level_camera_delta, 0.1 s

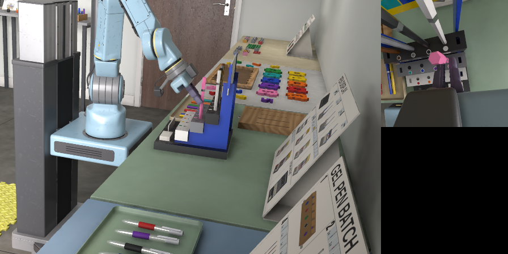R 56 344 1298, 67 73 -11, -16 0 -99, 8. Base. Camera 494, 3 31 95, 100 -9 0

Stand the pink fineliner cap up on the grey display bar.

R500505500500500500492 B500500500
